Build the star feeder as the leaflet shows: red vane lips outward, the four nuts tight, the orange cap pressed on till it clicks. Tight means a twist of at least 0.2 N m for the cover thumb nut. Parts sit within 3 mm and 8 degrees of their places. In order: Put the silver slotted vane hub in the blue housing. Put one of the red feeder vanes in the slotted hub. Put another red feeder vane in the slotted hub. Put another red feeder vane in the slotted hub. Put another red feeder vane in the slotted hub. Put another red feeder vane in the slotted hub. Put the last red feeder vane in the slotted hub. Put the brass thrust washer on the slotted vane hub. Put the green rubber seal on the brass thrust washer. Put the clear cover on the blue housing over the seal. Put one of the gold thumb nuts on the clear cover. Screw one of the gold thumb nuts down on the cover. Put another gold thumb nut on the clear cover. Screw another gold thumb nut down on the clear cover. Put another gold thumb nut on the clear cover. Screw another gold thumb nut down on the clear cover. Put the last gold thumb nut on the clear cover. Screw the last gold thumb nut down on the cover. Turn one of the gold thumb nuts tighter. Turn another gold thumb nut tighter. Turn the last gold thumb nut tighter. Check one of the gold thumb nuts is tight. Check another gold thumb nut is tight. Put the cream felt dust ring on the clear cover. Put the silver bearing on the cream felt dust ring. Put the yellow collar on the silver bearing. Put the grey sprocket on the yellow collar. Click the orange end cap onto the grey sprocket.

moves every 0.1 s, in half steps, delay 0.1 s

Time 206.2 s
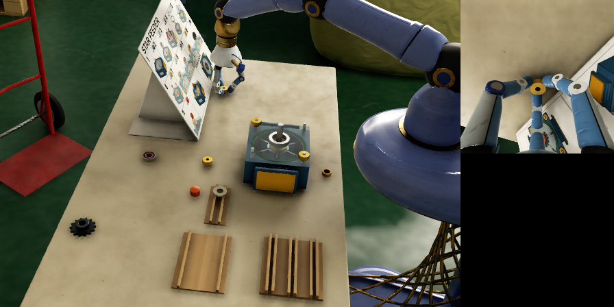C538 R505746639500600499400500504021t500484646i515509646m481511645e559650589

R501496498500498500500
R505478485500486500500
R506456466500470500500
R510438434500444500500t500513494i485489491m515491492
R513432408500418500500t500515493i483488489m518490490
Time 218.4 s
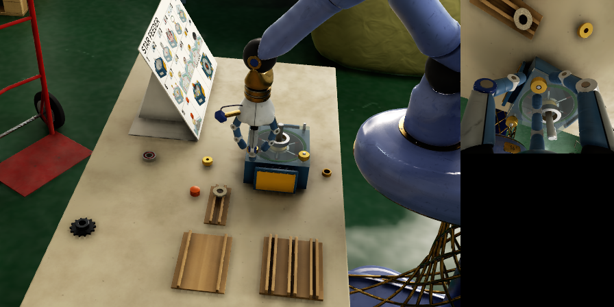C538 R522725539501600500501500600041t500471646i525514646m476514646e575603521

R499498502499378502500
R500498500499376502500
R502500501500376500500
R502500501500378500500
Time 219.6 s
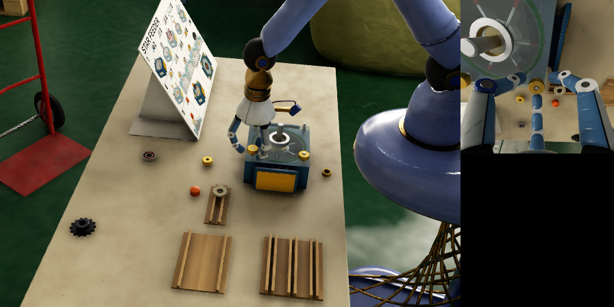C538 R522725539501600500467500406041t500472646i525514646m476514646e575601547

R502498501499378502500
R502500501499378502500
R500500500500378500500i500501500
R500500500500376500500t500504500i497498500m503499500
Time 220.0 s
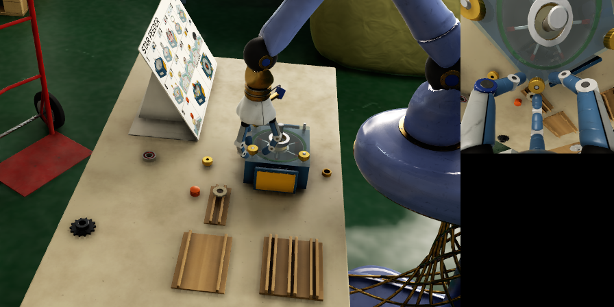C538 R522725539500600500543500410041t500472646i525514646m476514646e575602553

R500500500500378500500i496498500m503498500
R500500500500410500500t500509500i492495500m508496500
R500500500t500505500i495498500m504498500
R501500498500522500500t500505498i493496497m507496497
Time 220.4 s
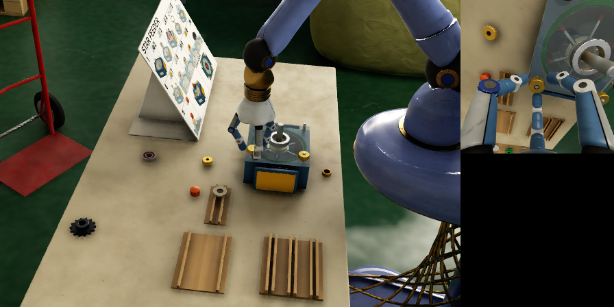C538 R522725539501600500595499470032t500477646i521512646m479512646e574604560

R502500501500578500500t500511495i486492493m515491492e501490469
R500500500500610500500t500518491i479488487m522487487
R500500500500622500500i481490489
R500500500500624500500m519487488
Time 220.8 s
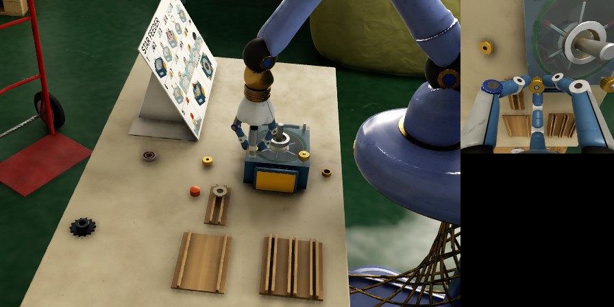C538 R522725539501600500574500433021t500481645i516508644m485510645e574602556

R503498500500624500500i480491489
R503498500500624500500m518486488
R503500500500622500500
R503500500501622498500
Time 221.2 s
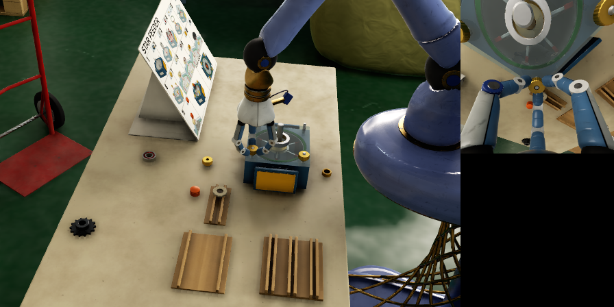C538 R522725539500600500493500400020t500481645i516508644m485510645e575601548

R503500500500624497500
R503500500498624499500
R503500500500622500500
R503500500501622498500
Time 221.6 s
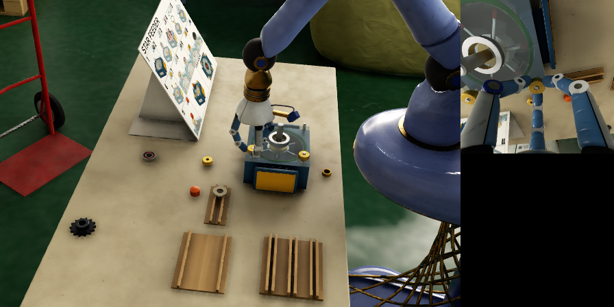C538 R521725539500600499417500444020t500481645i515509644m485510645e575600541

R504500498501624498500e502502454
R504500498500624500500
R503500497500624500500
R503500497498622499500
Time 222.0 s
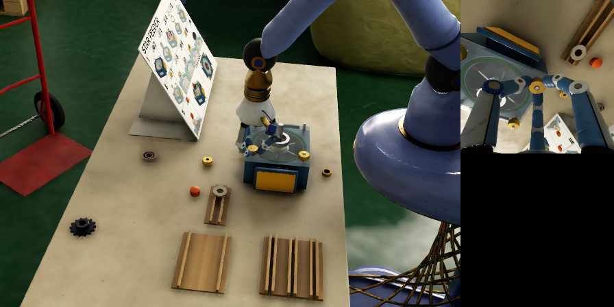C538 R521725539500600500404500529020t500482645i515509645m485510645e575601532

R503500497500622497500i481490489m518485487
R503500497501624498500
R503500497501624498500
R503500497500622500500
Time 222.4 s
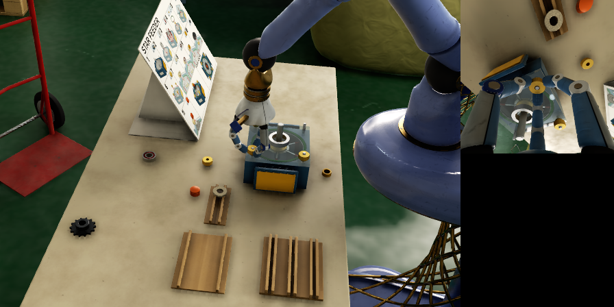C538 R521725540500600500463500593020t500482645i515509645m485510645e575602525

R503502497501624498500
R503500497501624498500e501518450
R503502497501624498500
R503502497500622500500
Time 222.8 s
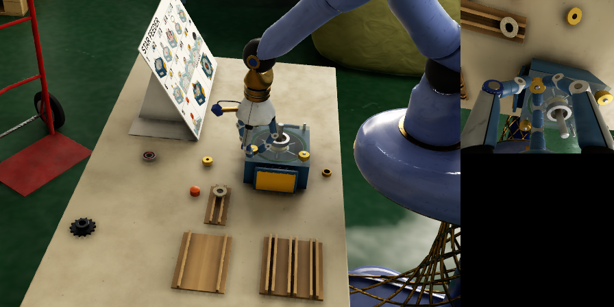C538 R521725540500600500549500587020t500482645i516509645m485510645e575605516

R503502497498622499500
R503502497500624497500
R503502497500624497500
R503502497501592498500m517485489
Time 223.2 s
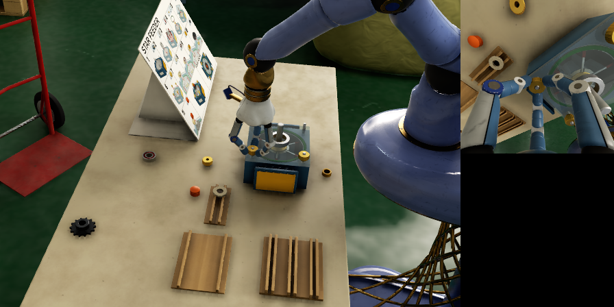C538 R521725540500600500599500516020t500481645i516509645m485509645e575609508

R503502497501542498500
R501502498501510498500
R501502498
Ri481492490m517487489
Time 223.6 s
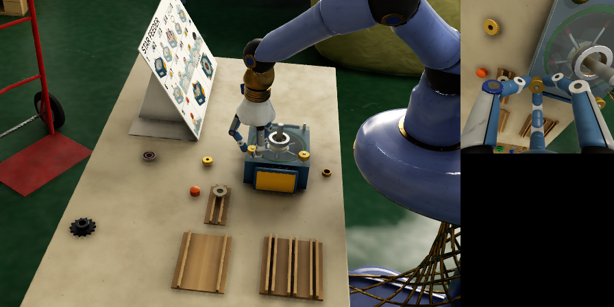C538 R521725540500600500597500474020t500481645i516508645m485509645e575612503

Rt500508497i491496496m508493496
R501500498498496499500t500499500i500499500m500500501
R501500498498466499500i501500500m499500500
R501502498500420500500t500499500i501501500m499501500e500486521
R500500500499388502500t500499499i501501499m498501499
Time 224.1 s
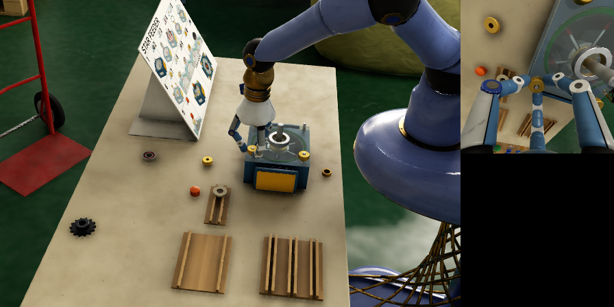C538 R522725540501600500598499483024t500479646i518509645m484510646e575611504

R500500500499380502500t500498500i502501500m497502500
R500498500499378502500t500494500i505503500m494503500
R500498500500378500500t500495501i506504501m494503501
R500498500500376500500t500496501i505503501
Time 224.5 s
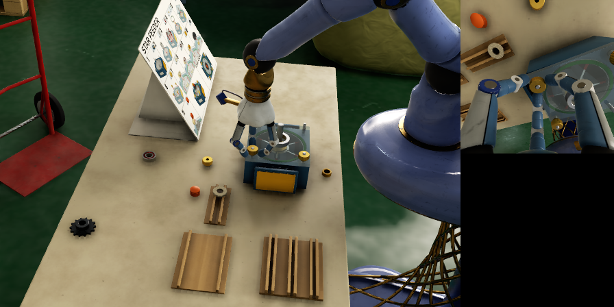C538 R522725539500600500578500562030t500476646i520511645m481511645e575607512

R499500502499376502500i502502501m497502501
R500500500499378502500
R502498501500378500500
R500498500500376500500
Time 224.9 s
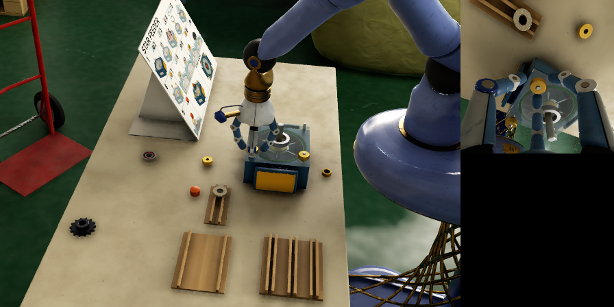C538 R522725539500600500500500600040t500472647i525515646m476514646e575603521

R500500500498378499500
R499500502497378500500
R500498503499376502500e500494534
R502498501499376502500
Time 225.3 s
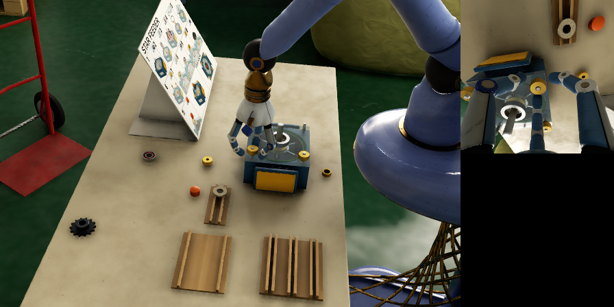C538 R522725539500600500422500563040t500472647i525515646m476514646e575601529

R501500498500378500500
R500500500500378500500
R499498502500376500500
R500498500500378500500
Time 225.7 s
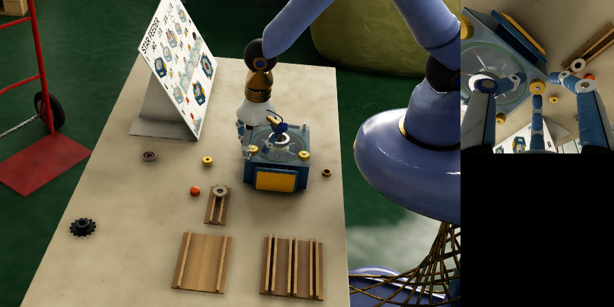C538 R522725539500600500403500478040t500472647i525515646m476514646e575600537

R500500500500378500500
R500500500500378500500
R500500500500378500500
R500500500500378500500
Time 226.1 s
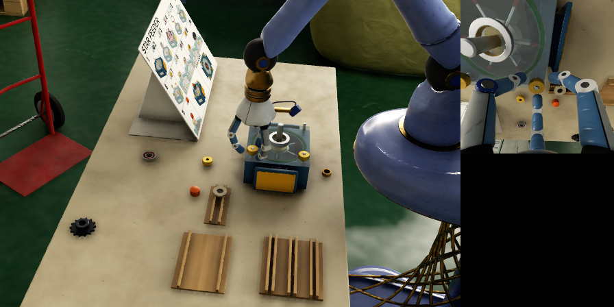C538 R522725539500600500456500410040t500472647i525515646m476514646e575600544

R500500500500378500500
R502500501500376500500
R502500501498376499500t500501500
R500500500498378499500i500499500
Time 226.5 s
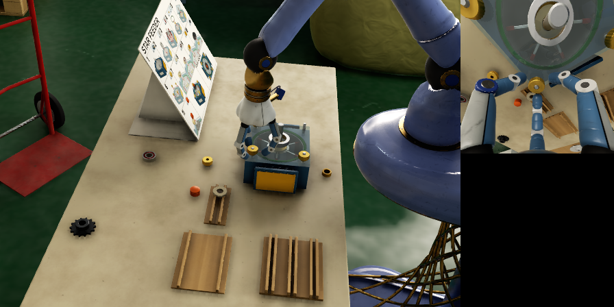C538 R522725539500600500543500410040t500472647i525515646m476514646e574602552

R499498502500378500500t500506498i493495498m507496498
R500500500499410502500t500503500i498499500m502499500
R500500500499460502500t500507500i495497500m506497500
R500500500500522500500t500508501i493496501m507496501e500496484
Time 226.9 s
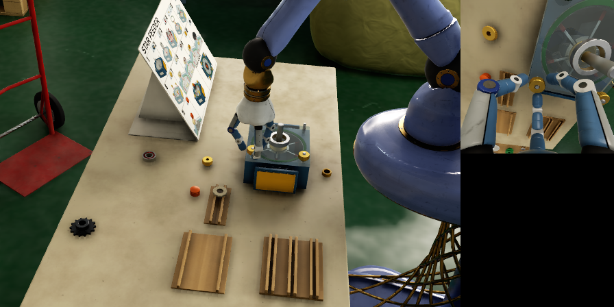C538 R522725539501600500595499469032t500476646i521512646m479512646e574604560

R500500500500578500500t500505498i492495497m508495497
R501500498500610500500t500511494i484491491m516491491
R503500500500622500500t500517490i478488486m520487486
R500498500500624500500i480490488m519488488
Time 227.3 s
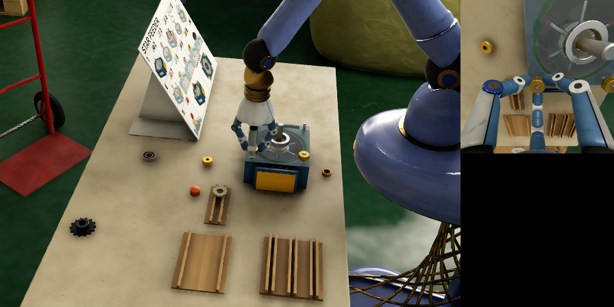C538 R522725539500600499574499433022t500480646i517509645m485510645e574603556

R500498500500622500500
R500498500501622498500t500516492
R501498498501624498500
R503498500500624500500i481489489
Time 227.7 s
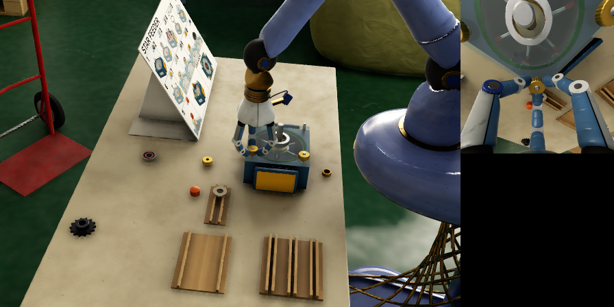C538 R521725539500600500494500400020t500481645i516509645m485509645e574601548

R503498500500622500500
R503498500500624500500
R501498498500624500500
R501498498500624500500
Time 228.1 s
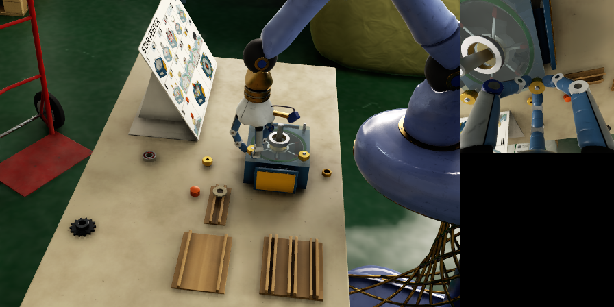C538 R521725539500600500418500443020t500482645i516509645m485509645e575601540

R503498500498622499500e501502456
R503498500498622499500
R503498497501622498500
R503498497501622498500
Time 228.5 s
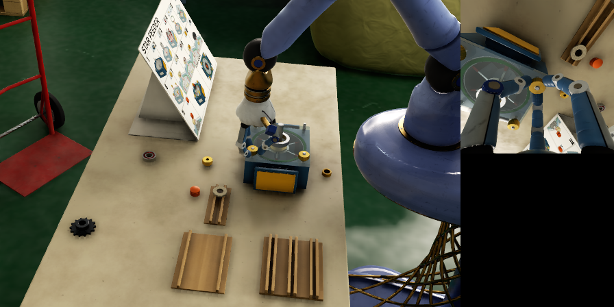C538 R521725539500600500404500529020t500482645i516509645m485510645e575601532

R503500497501622498500i481488488m518487488
R501500498500622500500
R501498498500622500500
R503500497500624500500
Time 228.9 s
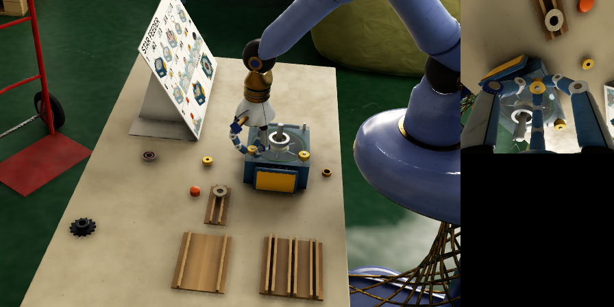C538 R521725540500600500462500593020t500482645i516509645m485510645e575603524

R503500497501622498500
R503500497500622497500
R503500497500624497500
R501500498501622498500
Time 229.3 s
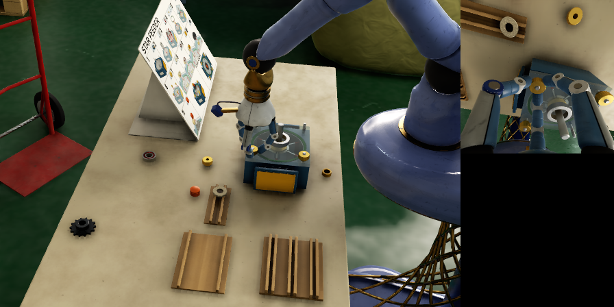C538 R521725540501600500558500581020t500482645i516509645m485510645e575606514

R503500497501624498500
R504500498501622498500
R501500498501622498500e501528453
R501500498501592498500
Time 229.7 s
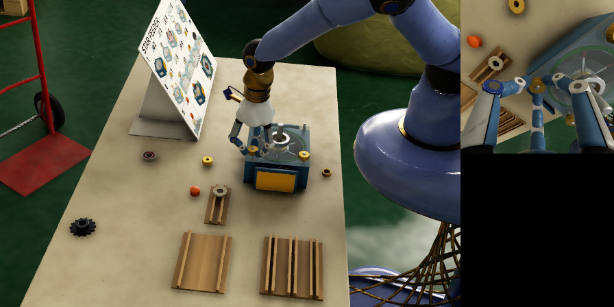C538 R521725540500600500600500505020t500481645i516508645m485509645e575611505

R501500498500546500500
Ri480490488m517487489
hold
Rt500515493m516487490
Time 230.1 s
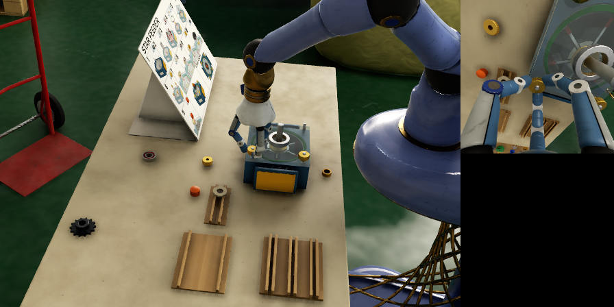C538 R521725540500600500596500474020t500481645i516508645m485509645e575612503

Rt500507497i490495496m508494496
R501500498498494499500t500499500i500499500m501500500
R501500498498464499500i501500500m500501500
R501500498500420500500t500499500i501501500m499501500
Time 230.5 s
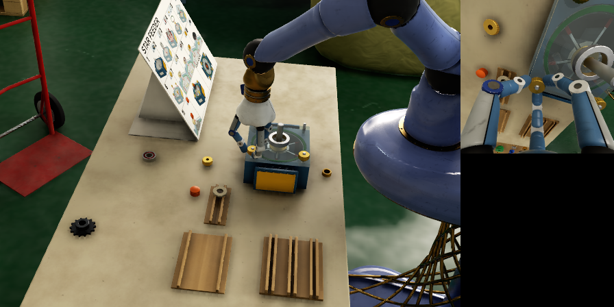C538 R521725540500600500597500475022t500480646i517509646m484509645e575612503

R500500500500390500500t500499500i501501500m498502500
R502500501500380500500t500498500i502500500m497502500
R500500500499378502500t500494500i506502500m494503500
R500500500499378502500i506503500m494503501
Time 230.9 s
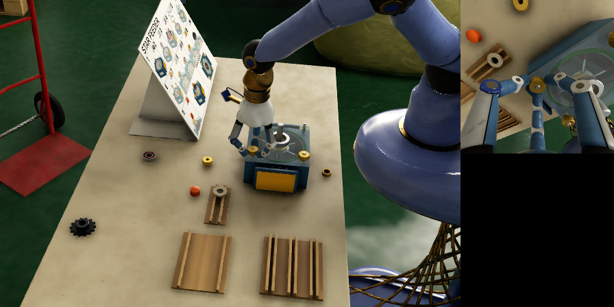C538 R522726539501600500590499543027t500478646i519511646m483511645e575608510

R502498501499376502500m495503501
R500498500499378502500t500498501m497502501
R500498500499378502500
R500498500500378500500
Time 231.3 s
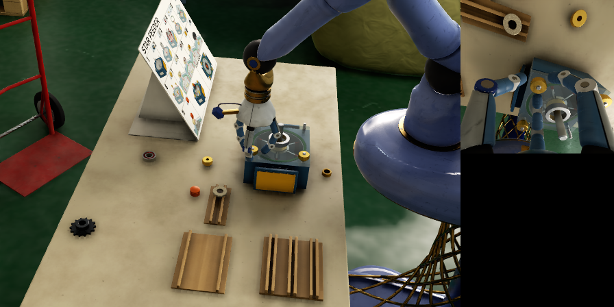C538 R522726539500600500523500597039t500472646i525513646m477514646e575604519

R499498502499378502500m499500500
R500500503499376502500e500492534
R500500503500378500500
R501500498500378500500
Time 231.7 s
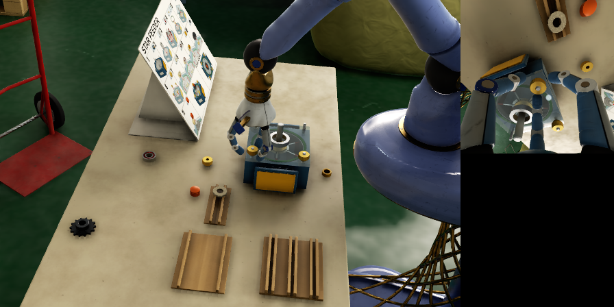C538 R522725539500600500438500579041t500471647i525514646m476514646e575602527

R500498500500378500500
R502498501500376500500
R500500500500378500500
R500500500498378499500
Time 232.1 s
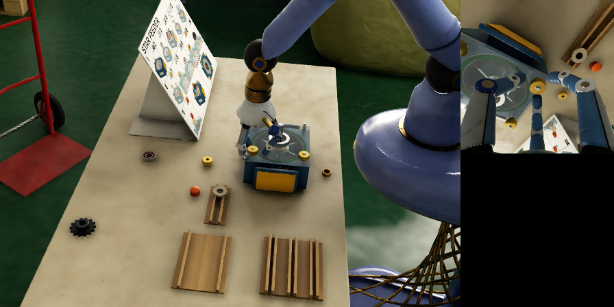C538 R522725539500600500400500501041t500471647i525514646m475514646e575601534

R499498502498376499500
R499498502500376500500
R500500500499378502500
R500500500499378502500
